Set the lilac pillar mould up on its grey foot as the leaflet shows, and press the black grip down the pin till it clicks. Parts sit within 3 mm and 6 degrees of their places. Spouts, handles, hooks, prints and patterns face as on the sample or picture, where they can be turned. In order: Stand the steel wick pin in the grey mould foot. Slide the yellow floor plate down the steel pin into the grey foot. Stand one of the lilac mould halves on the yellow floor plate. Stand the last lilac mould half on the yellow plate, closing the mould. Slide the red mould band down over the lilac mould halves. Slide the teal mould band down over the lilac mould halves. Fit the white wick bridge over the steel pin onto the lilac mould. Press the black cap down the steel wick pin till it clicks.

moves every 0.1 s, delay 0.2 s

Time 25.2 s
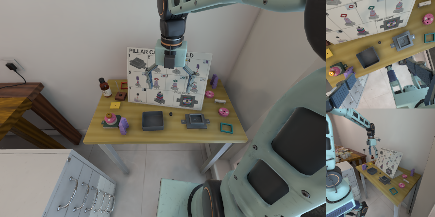C550 R506592350500600499599500486138e534501270

hold
B501502500
B505507500
B511513500
B516520500
B519526501
B522530501
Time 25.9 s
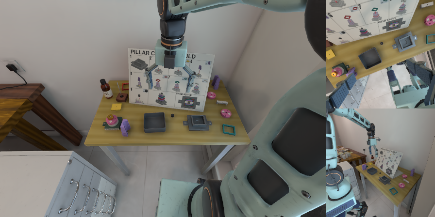C550 R506592350500600499599500486138e535501269

B524532500
B526533500
B526533501
B525532501
B522529500
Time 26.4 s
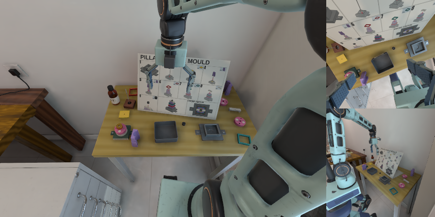C551 R506592350500600499599500486138e534501270

B518524500
B515519500
B510513500
B505507500
hold
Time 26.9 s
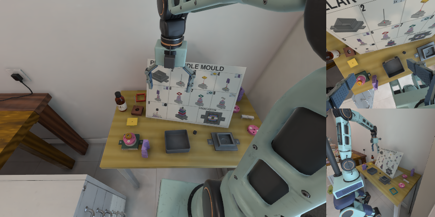C551 R506592350500600499599500486138e534501270

hold
hold
hold
R499499500
R497495501
R492490503500499500500
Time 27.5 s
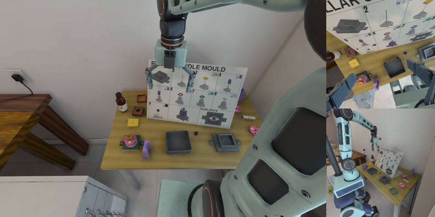C550 R506592350500600499599500486138e534501270

R481490509500498500500
R469493515500497500460
R461500518500497500460
R458505519500497500460
R458510519500496500460
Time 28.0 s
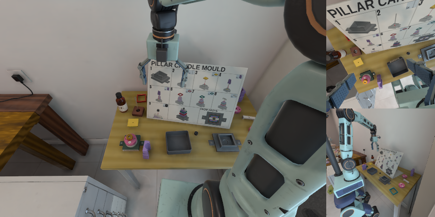C550 R498588354500600499599500489138e533502275

R458515520500496501460
R461520519501497501460
R464524517501497501460
R469528514501496501460
R476531512501497501464
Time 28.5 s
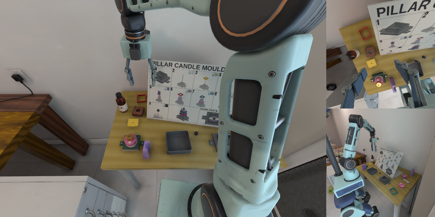C551 R475594364501600499600499495076e526510295

R487525507501498500500
R494517502
R498508500500499501500
hold
hold
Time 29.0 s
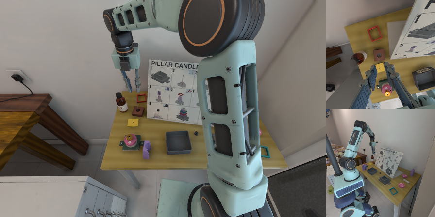C550 R464608369501600499600499500026e519517305

hold
hold
hold
R499506501
R498513501
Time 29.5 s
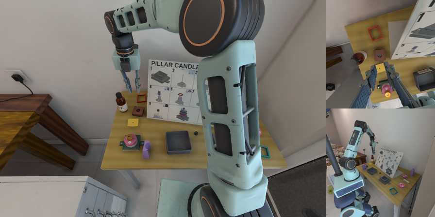C550 R464609369500600499600500501026e520517305

R498520502
R498522502
R498523502
R499521501
R500518500
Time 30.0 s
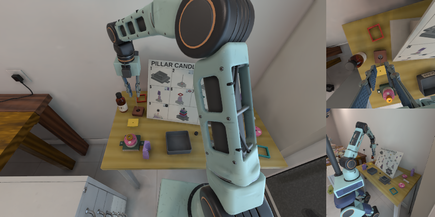C550 R463617370500600499600500501026e518520307

R501514500
R500508500
R500502500
hold
R500499500501500500474
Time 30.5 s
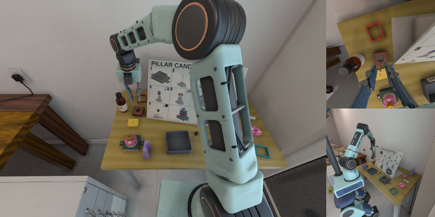C550 R463625370500600499600500501026e517522310

hold
hold
hold
hold
hold
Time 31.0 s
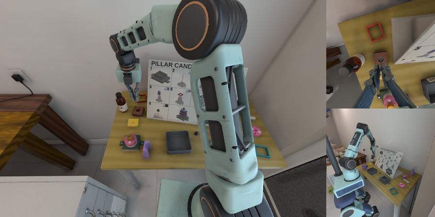C550 R463625370500600500600500501003e517522309

hold
hold
hold
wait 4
Re494499497
Re488498493
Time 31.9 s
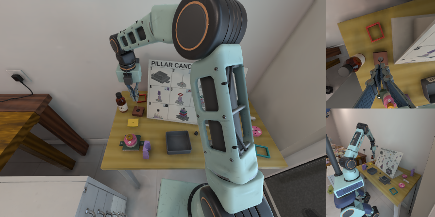C550 R463625370500600500600500501002e517522309

Re487497492
Re487498492
R500497500
R500491500
R501482497
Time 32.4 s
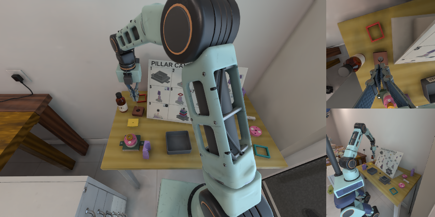C550 R463624370500600500600500501002e512520306

R503474493
R510473483
R519475473
R529480469
R537486470
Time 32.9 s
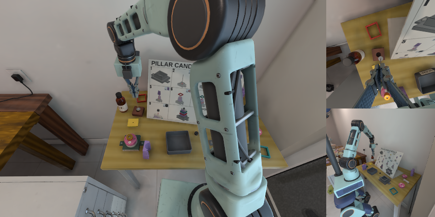C551 R465614366500600500600500501002e515515299

R543491473
R547495477
R549497481
R550499483
R550500485
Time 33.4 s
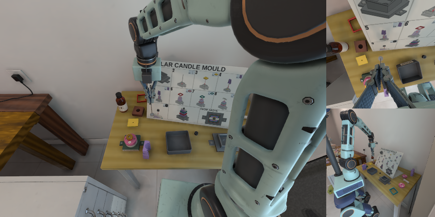C550 R486607351500600501600500500002e527504280

R549501486
R550501487
R550501487
R550502486
R551502486
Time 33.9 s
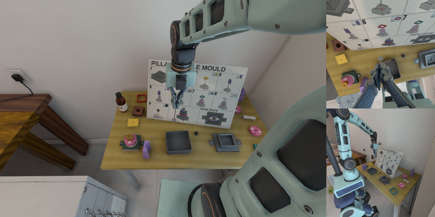C550 R516607342499600500600501500002e534500265

R551502486
R550503485e508499487
R549503484
R549504484
R550505484
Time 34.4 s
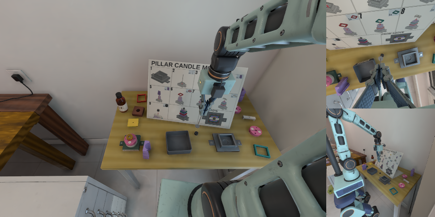C550 R544608333499600500600501500002e537499255

R549505484
R545506484
R540508484
R529509488
R518509493
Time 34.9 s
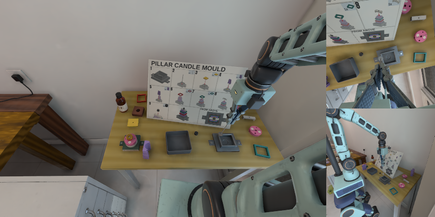C550 R570611324499600500600501500002e539499253

R508506497
hold
hold
hold
R500504501
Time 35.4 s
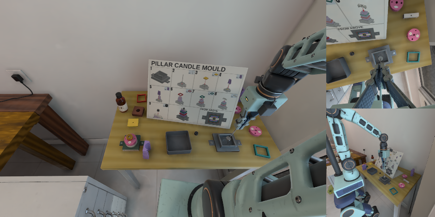C550 R577614321499600500600501500002e540499255

R500509500
R500515500
R500517500
R500515500
R499510500
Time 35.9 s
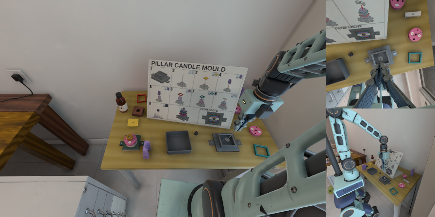C550 R577619321499600500600501500002e540499258

R499507500
R500505500
hold
R500501500
hold
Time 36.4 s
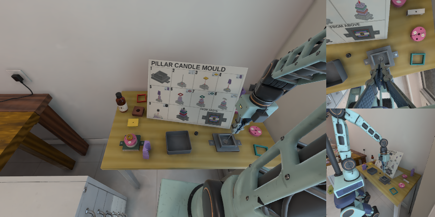C550 R577624321499600500600501500002e541500262

hold
R500500500500500500516
hold
hold
hold
hold
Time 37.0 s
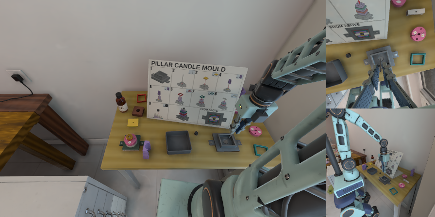C550 R576624321500600500600500500019e541500262

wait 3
R500497500
R500491500
R499483500
R497476501
R488477503
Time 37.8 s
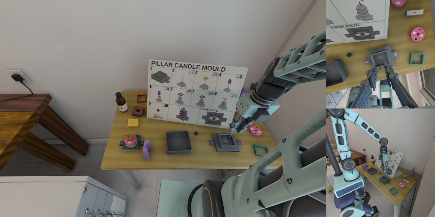C550 R577621321500600500600500500022e540500261

R473485507
R460492510
R452497512
R449500512500499500540
R447502513500499501540
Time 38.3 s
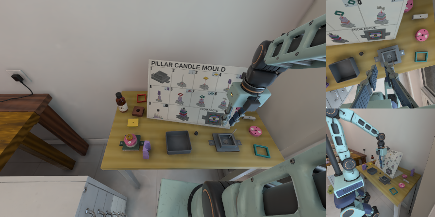C550 R563612325500600500600500500022e539499252

R446504513500500501540
R446505513500500501540
R447506513500500501531
R447507514
R447508514500499501500
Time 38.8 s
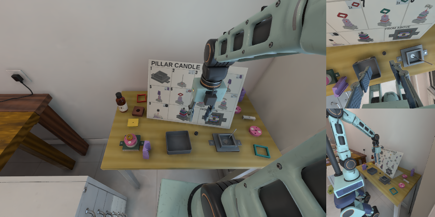C550 R534614332501600499600499501063e537499256

R448509513
R448510513
R448511513
R449512513
R449514513
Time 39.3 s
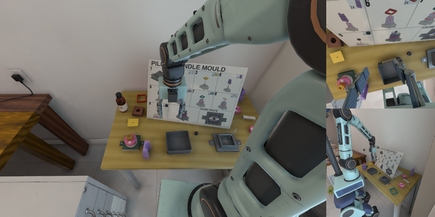C550 R505619339501600499600499502073e531501269

R449516513e475511527
R450517512501499501500
R451519512
R453523512
R457527511500499501500
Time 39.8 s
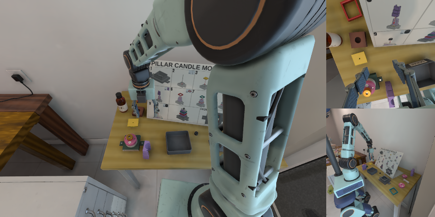C550 R477628346501600499600499503073e518507285

R465531509
R476529507
R489521504
R497512502
R500505500
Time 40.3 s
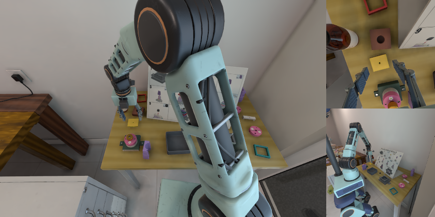C551 R458643351501600499600499503073e504518298

hold
hold
hold
hold
R500506500
R500511500
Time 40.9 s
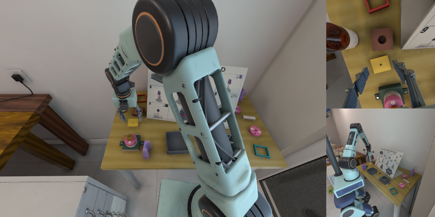C550 R458645351501600499600499503073e503520299

R500514500
R500512501
R501507500
R500502500
R500500500
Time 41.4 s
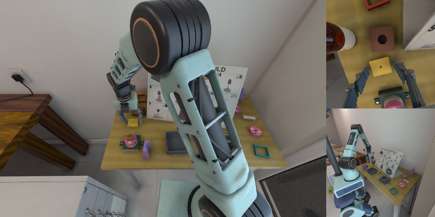C550 R458649351501600499600499503073e501522302

R500500500500500500480
hold
hold
hold
hold
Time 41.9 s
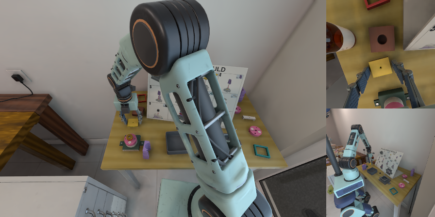C550 R458650351501600499600499503062e501522302

hold
R500500500500500500495
hold
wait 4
R500493500
R502485500
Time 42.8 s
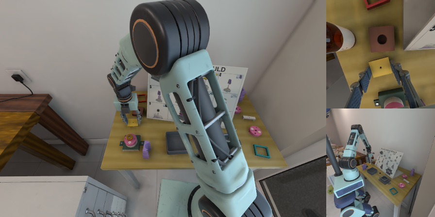C550 R458650351501600499600499503057e501522302

R509472498
R517464495
R529462493
R538466491
R545471489499501500500
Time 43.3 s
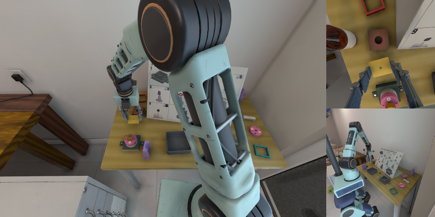C550 R462639350501600500600499503057e507516296

R548475488
R550480488
R551483488
R552485487500501499500
R552486487
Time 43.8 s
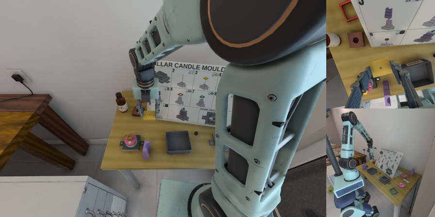C550 R486624344499600500600501503057e522505281

R552488488
R553490488
R553491487
R553492487
R554493487499501498500
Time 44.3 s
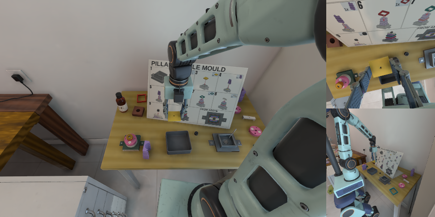C550 R515616337499600500600501502057e533500264

R554494487
R553496487
R553496488
R554497487
R554499487500501499500
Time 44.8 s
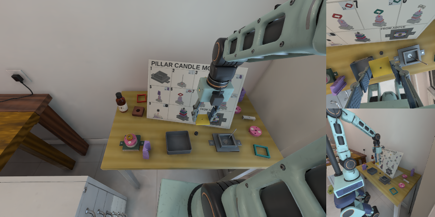C550 R544613330499600499600501501057e538499254

R550501488
R545502490
R532503493499500499500
R519504496
R508503499
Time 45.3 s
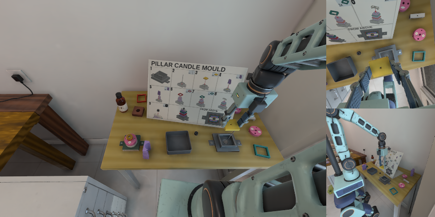C550 R571612323499600500600501500057e539499253

hold
hold
hold
R500505500
R500509500
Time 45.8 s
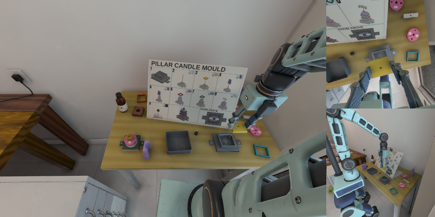C550 R577613321500600499600500500057e540499255

R500511500
R500513500
R500522500
R500531500
R500537500
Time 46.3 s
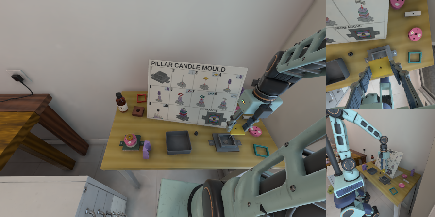C550 R577619322500600499600500500057e540500259

R500539500
R500534500
R500525500
R500516499
R499509499
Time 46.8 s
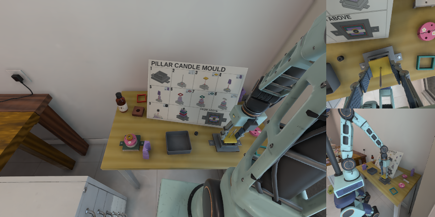C551 R577639321500600498600500500057e542502274

R499504500
hold
hold
R500500500500500500512
hold
hold
